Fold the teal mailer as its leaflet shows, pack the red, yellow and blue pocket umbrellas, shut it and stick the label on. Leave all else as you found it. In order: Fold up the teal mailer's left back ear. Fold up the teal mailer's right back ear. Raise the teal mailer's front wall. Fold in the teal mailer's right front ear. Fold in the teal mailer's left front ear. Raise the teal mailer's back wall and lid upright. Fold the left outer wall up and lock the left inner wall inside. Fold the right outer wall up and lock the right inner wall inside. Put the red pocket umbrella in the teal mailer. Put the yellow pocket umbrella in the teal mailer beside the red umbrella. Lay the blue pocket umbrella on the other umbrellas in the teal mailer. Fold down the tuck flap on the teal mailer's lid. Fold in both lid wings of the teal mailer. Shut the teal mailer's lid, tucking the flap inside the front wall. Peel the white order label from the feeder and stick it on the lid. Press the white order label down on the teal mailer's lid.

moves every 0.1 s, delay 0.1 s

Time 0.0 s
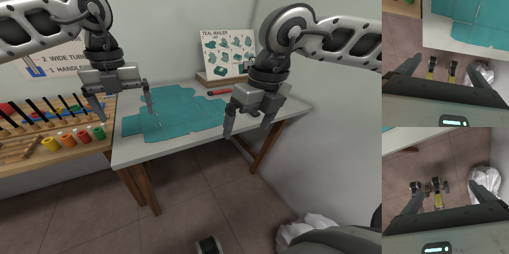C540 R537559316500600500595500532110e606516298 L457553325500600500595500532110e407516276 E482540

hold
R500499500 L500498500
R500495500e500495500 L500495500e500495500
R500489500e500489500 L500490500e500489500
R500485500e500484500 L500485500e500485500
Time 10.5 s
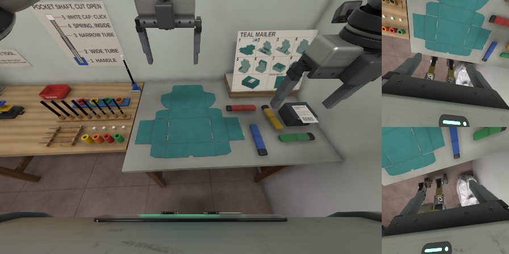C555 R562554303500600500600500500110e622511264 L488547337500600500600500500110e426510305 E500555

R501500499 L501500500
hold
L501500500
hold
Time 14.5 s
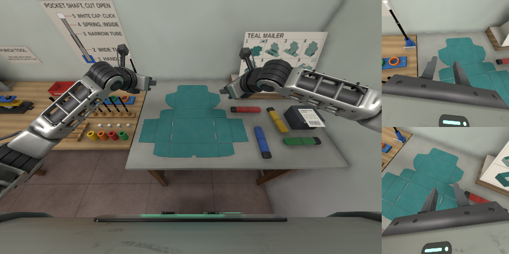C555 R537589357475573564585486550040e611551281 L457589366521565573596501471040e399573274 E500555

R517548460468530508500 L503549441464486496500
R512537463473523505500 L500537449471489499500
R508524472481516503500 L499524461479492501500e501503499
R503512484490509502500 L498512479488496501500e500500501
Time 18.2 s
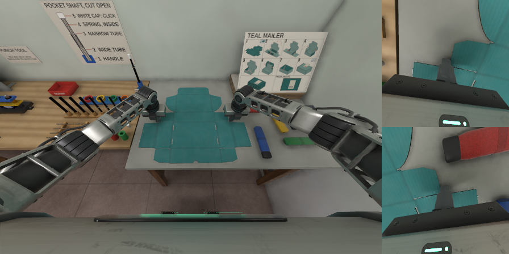C555 R556642360503599516600497501000e588566292 L455642359496599516600504501000e424579287 E500555

R507502476491500500500e509497496 L506502476491500500500
R506502478491500499500e507497497 L506502477492500500500
R505502481492500499500e505499497 L505502481493500500500
R503502485494500500500e504500497 L504502486494500500500
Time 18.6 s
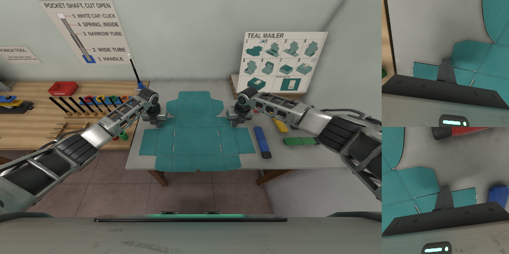C555 R559643351504600504600496502000e592565290 L457643350497600505600503501000e423580285 E500555

R503502491 L503502491
R502502497498500500500 L502502496498500500500
L500502500
R500502502
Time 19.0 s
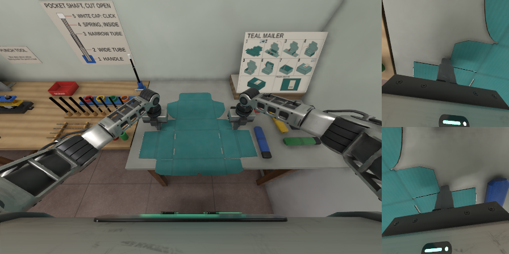C555 R560643348503600500600497502000e594565289 L458643347497600500600503501000e424581285 E500555

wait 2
R499502503 L501502501500499500500
R497501504 L501501500
R496498505501499500500 L502498500
R495494505 L502494501
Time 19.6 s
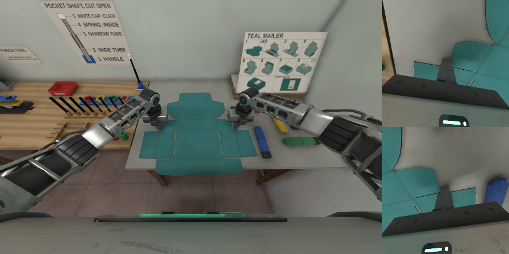C555 R560643348504600499600496502000e593565290 L458643347496600500600504502000e424581285 E500555

R494488503 L504488502e497495504
R494484502 L506484502
R491483502 L508483502
R488483502 L511483501
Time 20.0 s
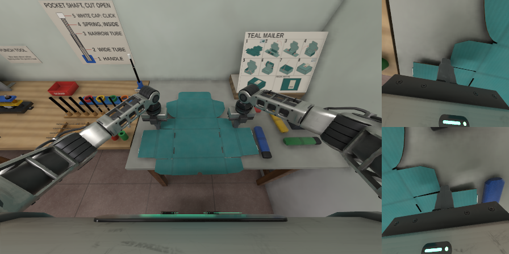C555 R559639348505600500600495502000e594564290 L458639346495600499600505502000e423580286 E500555

R485483502 L514483502
R487486501 L512487502
R499498502500500504500 L501498501501500496500
R511511502500500505500 L489511501501500495500
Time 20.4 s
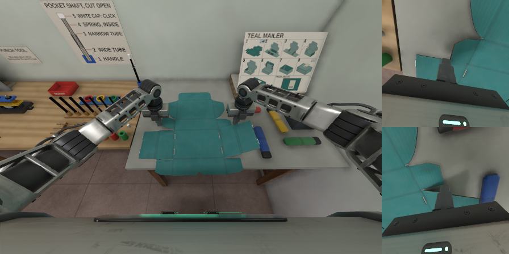C555 R556633348505600500600495502000e594562291 L461633347495600499600505502000e423578287 E500555

R512521502500500505500 L487522501500500495500
R507525501501500505500 L492526501500500495500
R499517500501500505500 L500517501501500495500
R494504500500500506500 L506503501501500494500
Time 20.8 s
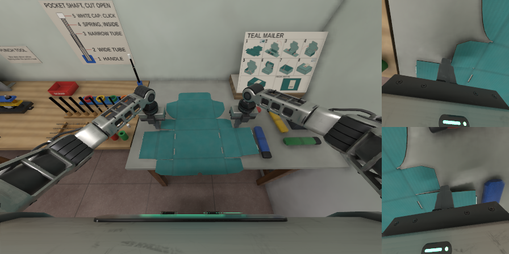C555 R560641349498600500600502502000e595565288 L457641346503600499600498502000e421580284 E500555

R492493501500500509500 L508493500501500491500
R492486501500500512500 L508487500500500488500
R488483500500500515500 L512483500500501485500
R483483500500500518500e509498494 L516483500500501482500
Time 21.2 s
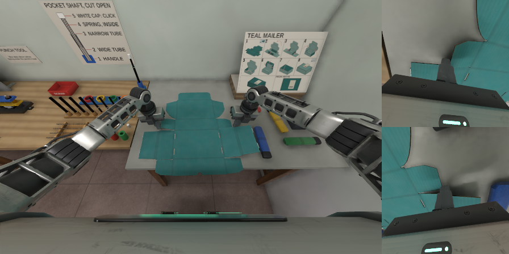C555 R558639349485599499599515502000e597565287 L459639347515599500599485503000e419581282 E500555

R476483500500500518500 L523483500501500482500
R469483499500500516500 L529484501501500484500
R470487499500500507500 L530486502500500493500
R468490499500500498500 L533490500499500503500
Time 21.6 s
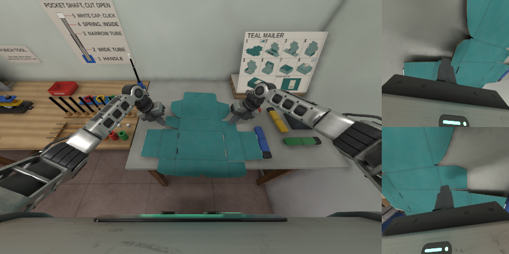C555 R549632348461592499592539502000e599565284 L468632347539592501592461502000e418583280 E500555

R467497500500500491500 L533497501500500510500
R469504500500500488500 L532504501500500512500
R472511499500500488500 L528511500500500511500
R476516499500500490500 L524516501500500510500
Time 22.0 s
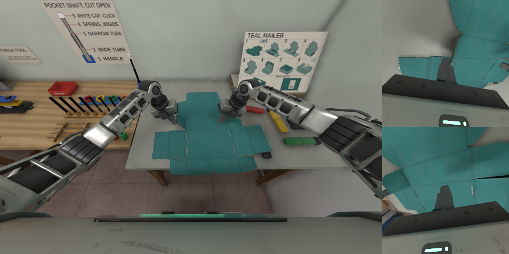C555 R535630348470595499595530502000e592565290 L482630347529596500596471502000e428582286 E500555

R482518500500500492500 L518518501500500507500
R489518501500500495500 L512518500500500505500
R494515500 L507515500
R497512500 L507514500
